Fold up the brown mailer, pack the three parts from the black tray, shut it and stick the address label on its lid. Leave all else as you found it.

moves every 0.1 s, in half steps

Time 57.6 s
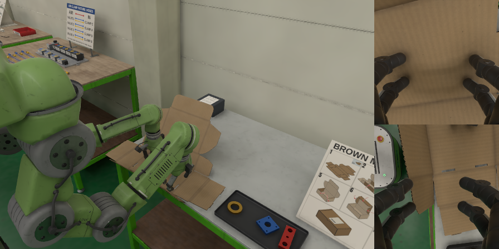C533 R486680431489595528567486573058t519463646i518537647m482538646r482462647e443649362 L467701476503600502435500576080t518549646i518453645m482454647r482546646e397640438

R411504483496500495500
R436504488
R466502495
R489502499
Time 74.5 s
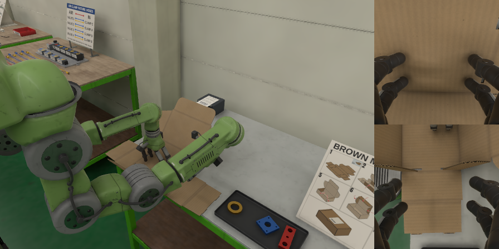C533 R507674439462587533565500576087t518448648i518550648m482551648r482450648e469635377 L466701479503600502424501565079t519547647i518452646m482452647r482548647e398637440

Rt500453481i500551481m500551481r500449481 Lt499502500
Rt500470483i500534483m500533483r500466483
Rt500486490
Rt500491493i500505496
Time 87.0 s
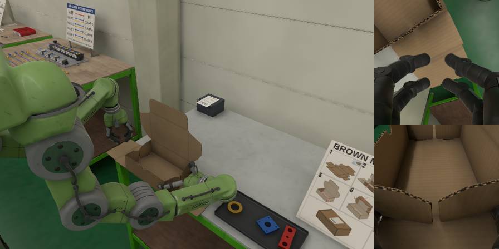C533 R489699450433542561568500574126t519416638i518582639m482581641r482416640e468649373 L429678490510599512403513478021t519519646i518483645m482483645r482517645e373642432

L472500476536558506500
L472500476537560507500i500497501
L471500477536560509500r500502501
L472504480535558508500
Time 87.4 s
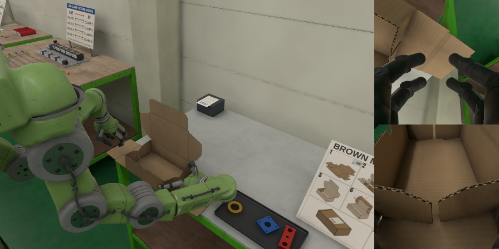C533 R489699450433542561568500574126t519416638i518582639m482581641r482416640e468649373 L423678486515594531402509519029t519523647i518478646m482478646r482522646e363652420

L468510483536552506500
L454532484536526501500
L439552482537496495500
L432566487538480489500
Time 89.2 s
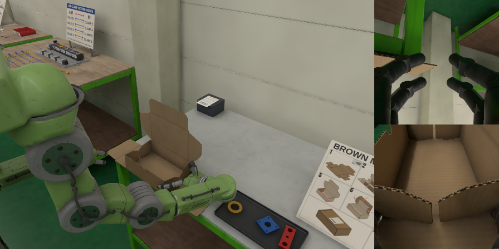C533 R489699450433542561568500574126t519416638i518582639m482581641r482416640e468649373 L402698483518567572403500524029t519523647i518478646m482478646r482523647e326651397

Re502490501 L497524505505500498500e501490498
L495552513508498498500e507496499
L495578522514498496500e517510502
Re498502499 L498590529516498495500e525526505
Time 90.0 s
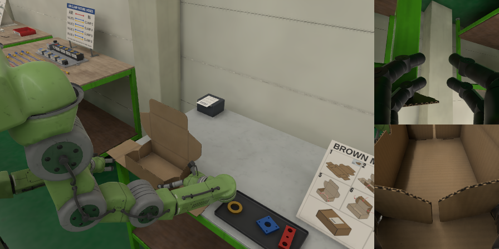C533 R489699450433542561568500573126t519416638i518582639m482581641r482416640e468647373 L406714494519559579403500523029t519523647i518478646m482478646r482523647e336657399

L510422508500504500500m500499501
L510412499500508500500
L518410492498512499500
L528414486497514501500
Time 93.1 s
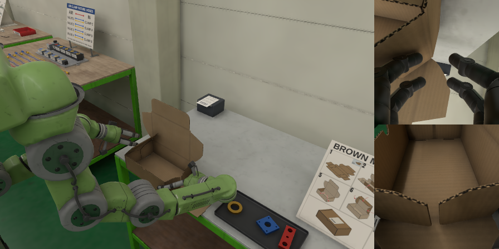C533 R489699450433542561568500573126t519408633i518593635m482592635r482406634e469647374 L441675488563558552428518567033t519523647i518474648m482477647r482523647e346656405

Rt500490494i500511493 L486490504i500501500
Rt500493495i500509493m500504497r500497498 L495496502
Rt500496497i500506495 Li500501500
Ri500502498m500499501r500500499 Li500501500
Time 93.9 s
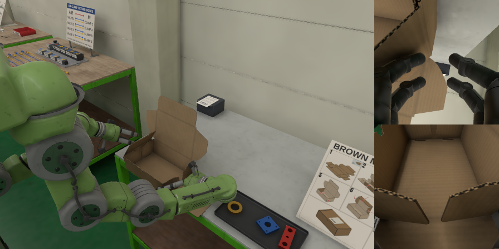C533 R489699450433542561568500574126t519403630i518599631m482589637r482409636e469647374 L440675488562559552428517567029t519523647i518478646m482477647r482523647e346656405

Rt500505504r500505502
Rt500505504i500493504m500495502r500506502
Rt500503503i500497502m500498501r500503501
Rt500501501i500500501m500499500r500501500
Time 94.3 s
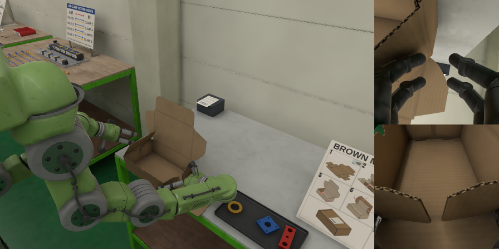C533 R489699450433542561568500574126t519405632i518596633m482586638r482412637e469647374 L440675488562559552428517567029t519523647i518478646m482477647r482523647e346656405

Ri500501499m500501499r500499499
Rr500499500
Ri500499500m500500501
Rt500500499m500500501 Li500499501
Rt500500499r500501500
Rt500499500
Rt500500501 Li500499500
Rt500500501
Li500499500
Rt500501501i500501500
hold
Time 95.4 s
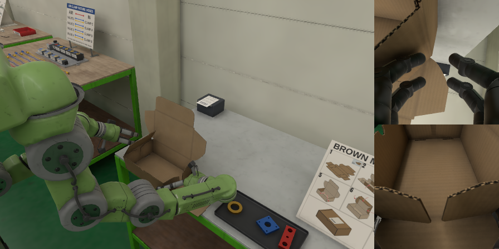C533 R489699450433542561568500574126t519404631i518595633m482587638r482412637e469647374 L440675488562559552428517567029t519523647i518478647m482477647r482523647e346656405

Rm500500499
Rt500502501
hold
Ri500498501 Li500498500
R496496498
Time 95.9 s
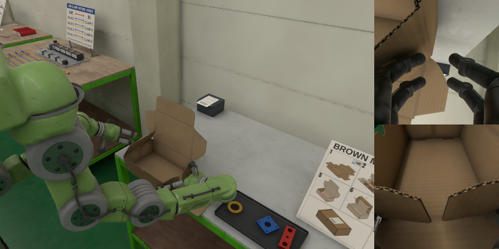C533 R489699450433542561568500574126t519405632i518597632m482587637r482412637e469647374 L440675488562559552428517567029t519523647i518478647m482477647r482523647e346656405

R496494495
Ri500498501
R498498499t500501500
Li500499500
Ri500498501m500504498r500498499
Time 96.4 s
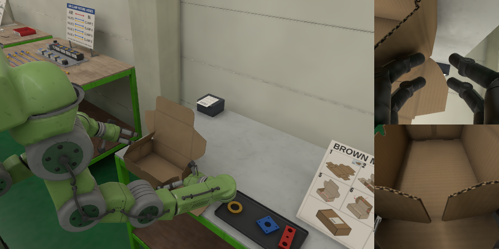C533 R489699449433542561568500573126t519406632i518595633m482587637r482412637e468647373 L440675488562559552428517567030t519523647i518477647m482477647r482523647e346656405

Rt500507504i500488507m500492504r500510505
Rt500515509i500475513m500477510r500524510
Rt500521511i500465515m500465512r500535512
Rt500515507i500475510m500470509r500530509 Li500499500
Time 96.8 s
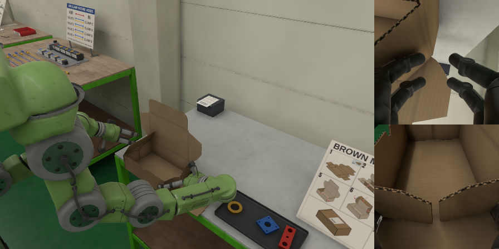C533 R489699449433542562568500573126t519416638i518583640m482582640r482416639e468647373 L440675488562559552428517567030t519523647i518477646m482477647r482523647e346656405

Rt500505502i500489505m500482506r500521508
Rt500499500i500498501m500490504r500513506
Rt500496498i500504499m500495502r500508504
Rt500494497i500507497m500499501r500505503
Rt500493496i500507496m500501499r500503501
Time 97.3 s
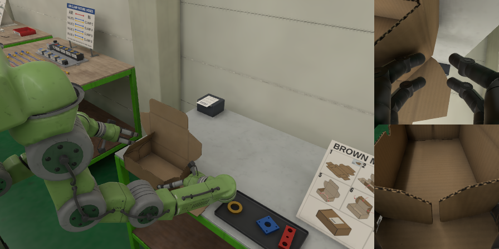C533 R489699449433542562568500573126t519412636i518588638m482583640r482415639e468647373 L440675488562559552428517567029t519523647i518477646m482477647r482523647e346656405

Rt500495498i500503498m500508496r500494497
Rt500499500i500502498m500509495r500493496
Rm500508495r500493496 Li500500501
Rt500502502m500503498r500497498
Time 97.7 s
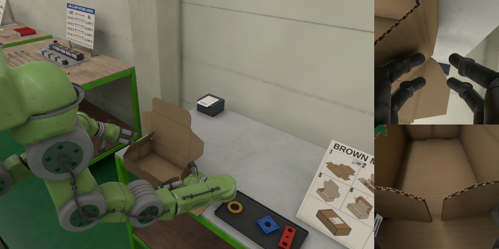C533 R489699449433542561568500574126t519407634i518592635m482590636r482410636e468647373 L440675488562559552428517567030t519523647i518477646m482477647r482523647e346656405

Rt500502502
Rm500499501r500501501
Ri500499501
Rt500502502
Rt500503502i500498501 Li500499500
Li500499499
R498498499 L498500499
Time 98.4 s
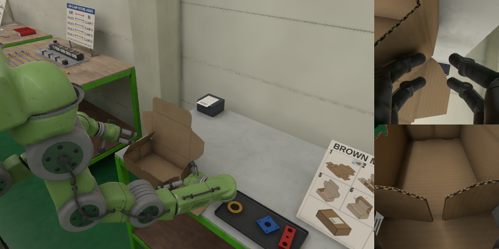C533 R489699449433542561568500574126t519409636i518592635m482592635r482409636e468647373 L440675488562559552428517567029t519523647i518478646m482477647r482523647e346656405

Ri500498501
Rt499502501
hold
Ri500498501
hold
Li500499501
Rt501502501 L503504495499498497500
Ri500498502 L513514489499494493500
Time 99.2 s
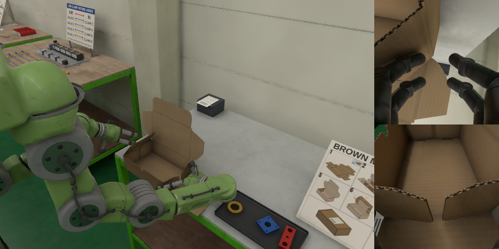C533 R489699449433542561568500574126t518409636i518592635m482592635r482409636e468647373 L441675488562558552427519566029t519523647i518478647m482477647r482523647e346656405

L522522485502494492500
Ri500497502 L528524486506496497500
Rt500501500 L527528488509498505500
L519536490515500515500i500493502
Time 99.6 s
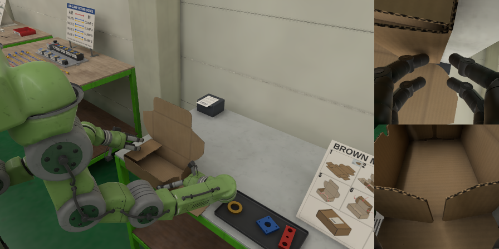C533 R489699449433542562568500573126t518410636i518592635m482592635r482409636e468647373 L446680485561555557425515565025t519523647i518482645m482477647r482523647e344657408

Rt501500500 L511534492515500515500t500502500i500489503m500498500r500502500
L501528498509500509500i500490502
Rt500500501i500496503 L495526504498500508500t500504500i500491501m500496500r500504500
L497526510483500514500
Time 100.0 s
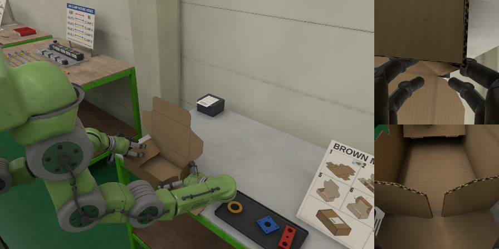C533 R489698449433542562568500573126t519409636i518590636m482592635r482409636e468647373 L447686485556559558425508565041t519526647i518469648m482475647r482525647e345658410

Rt499500500i500499501 L501524514476502519500m500497500r500503500
L502524513473504520500i500500499
L502524513472504521500i500504499m500500499r500500499
L503524511472504521500i500506499m500501500r500499500
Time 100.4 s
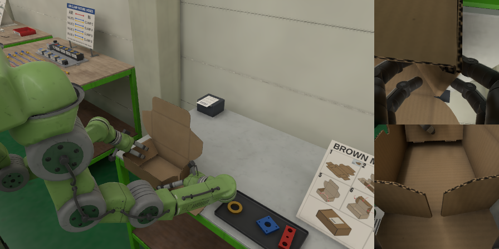C533 R489699449433542561568500573126t518409635i518590636m482592635r482409636e468647373 L448692487549575545425509566045t519527647i518466647m482473647r482527647e355658415

Ri500501499 L502518508477502517500i500507499
Li500508499
Lt500499500i500502500r500499500
L498500499t500495499i500506499m500506499r500494499
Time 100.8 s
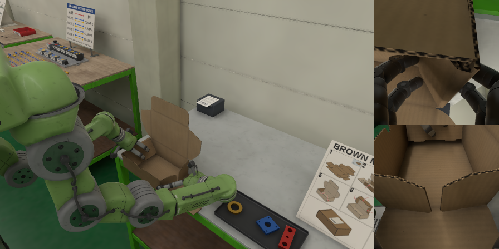C533 R489699449433542561568500574126t518409635i518591635m482592635r482409636e468647373 L448694488543582537425510565041t519527647i518470647m482474647r482526647e361658419

Lt500489497i500514497m500515496r500485496
Lt500481494i500525492m500525491r500475491
Lt500477491i500533486m500529486r500470486
Lt500484493i500524490m500522489r500477489
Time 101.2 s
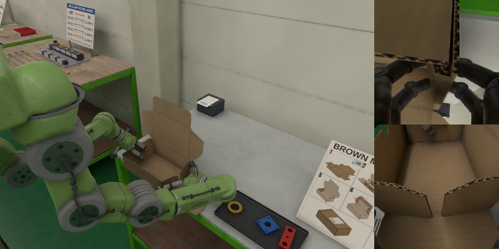C533 R489699449433542561568500574126t518409635i518591635m482592635r482409636e468647373 L448695488543582537425510565019t519517644i518482643m482486643r482514643e361658419

Lt500493498i500510497m500512495r500489496
L498496499t500493497m500513495
Lt500491496i500513495m500515493r500486494
Lt500489495i500515494m500517492r500483492
Li500516494m500518491
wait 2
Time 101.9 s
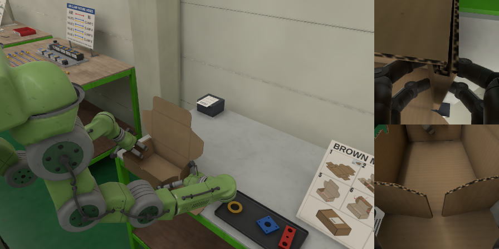C533 R489699449433542561568500574126t518409635i518591635m482592635r482409636e468647373 L448694488543582537425510565019t519517644i518482644m482486643r482514643e361658419

L497498501
hold
hold
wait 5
L499506497504500505500
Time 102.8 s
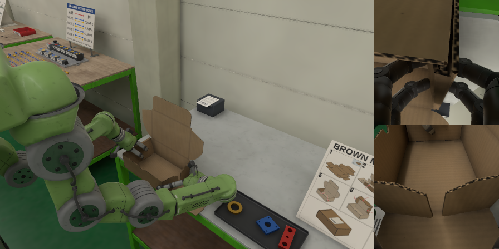C533 R489699449433542561568500574126t518409635i518591635m482592635r482409636e468647373 L448694488543582537425510565019t519517644i518482644m482486643r482514643e361658419

L499514497509500512500
L502520496511500513500t500488495i500517493m500520490r500481492
L500524496513500514500t499485494i500521491m500522489r500476489
L500532496512500516500t499482492i500524490m500524488r500472486
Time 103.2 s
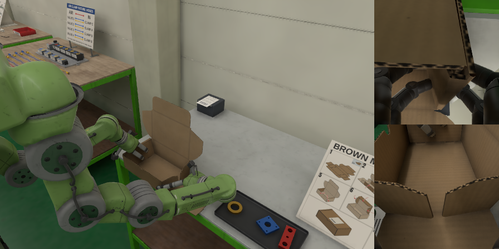C533 R488698449433542561568500574126t518409635i518591635m482592635r482409636e468647373 L448696488537582544424499565019t519517644i518482642m482488642r482517644e362658420

L499540497511502517500t499480490i500527487m500525487r500469483
L497540496506502515500t500480490m500524487
hold
hold
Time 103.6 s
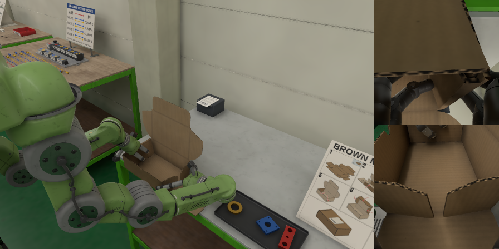C533 R488698449433542561568500574126t518409635i518592634m482592635r482409636e468647373 L449696488533581548424492565019t519518644i518483642m482490641r482519644e363658420

hold
Ri500498502
L497534496499502506500i500520491m500519490
R502500501i500497502 Lt500486494i500514494m500516492r500473487
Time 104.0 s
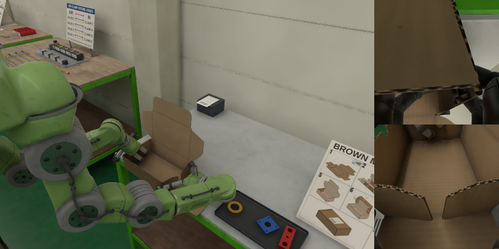C533 R488698449433542561568500574126t518409635i518593635m482592635r482409636e468647373 L448697488531581549424490565003t518512641i518493638m482495638r482514642e363658420

R504502502
hold
hold
R501500503t501501501i500498501
hold
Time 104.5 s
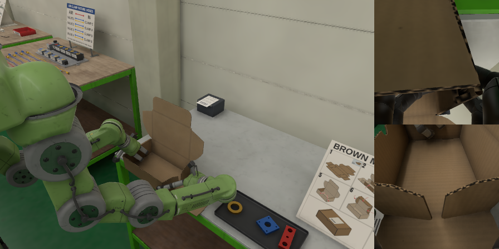C533 R489699449433542562568500573126t518408635i518591635m482592635r482409636e468647373 L448697488531581549425489565003t518512642i518493639m482495638r482514642e363658420

L499532497
L499538497
hold
Rt500502502
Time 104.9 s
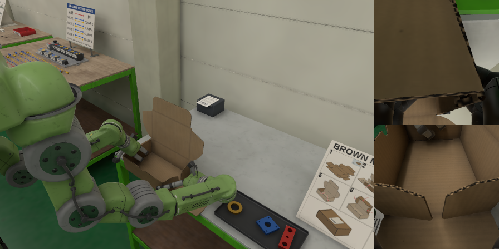C533 R489698449433542561568500574126t519408635i518591635m482592635r482409636e469647374 L448698488531581550424489565003t518512642i518493638m482495638r482514642e363658420

hold
hold
hold
Rt500502501
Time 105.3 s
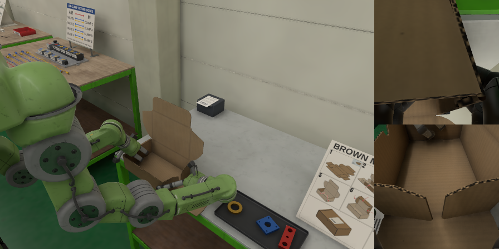C533 R489698449433542561568500574126t519409636i518591635m482592635r482409636e469647374 L449698488531581550424489565003t518512642i518493638m482495638r482514642e363658420

hold
Rt499501500i500499501m500500499r500499499 L496534498
Rt499495495i500506497m500507496r500493496 L496508498492502498500
Rt500489490i500512493m500511493r500489493 L496482500489502496500t500489495i500512495m500513494r500478490
Rt500489490i500511493 L497478501493500496500t500496498i500505498m500506498r500491497
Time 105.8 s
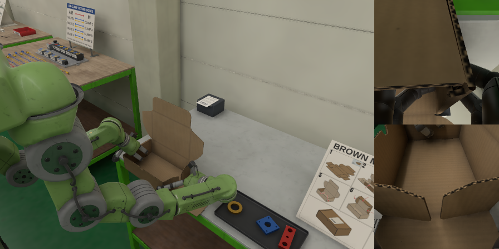C533 R489699450433542561568500574126t518404632i518597633m482597632r482403632e469647373 L448696488532583546425493566004t518512642i518492639m482494639r482513643e363658420

Rt500494494 L498482499497500496500t500501500i500501499m500501499r500501500
Rt500498499i500501499 Lt500501500i500500499m500501499r500502500
Rt500498499 Lt500501499i500499499m500500498r500502499
Lt500502500i500498500m500500499r500502500
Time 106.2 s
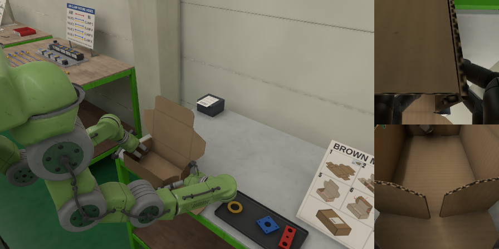C533 R489699449433542561568500574126t518399627i518602629m482602629r482398629e468647373 L448694488534583545425495566008t518515643i518491639m482492640r482516643e362657420

Lt500503500i500497500m500498499r500503500
Li500498500
hold
Lt500503501i500494503m500493503r500503501
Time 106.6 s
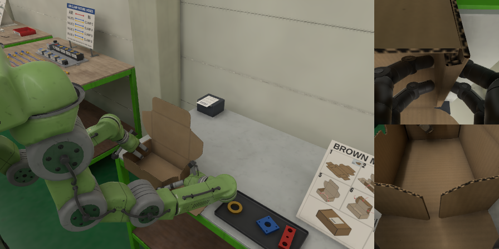C533 R489699450433542561568500574126t518399627i518602629m482602629r482398629e468647373 L448694488534583545425495566013t518518643i518489639m482490639r482518643e363657420

Lt500505502i500490505m500489505r500505502
Lt500507503i500488506m500487506r500506503
R499498497 Li500491505m500490505r500505503
R508494490 Lt500504502i500494503m500493503r500504502
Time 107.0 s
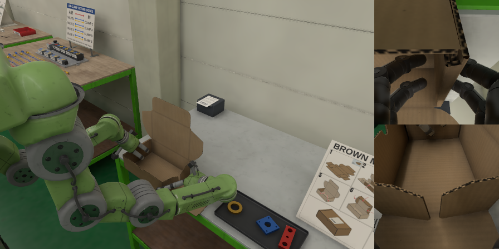C533 R489699449433542561568500574126t518399627i518602629m482602629r482398629e468647373 L448694488534583545425495566030t518524645i518478645m482478645r482524646e362657420

R517488482 Li500496501
R528480474
R534474466499498497500
R530470466493498492500 Lm500499500
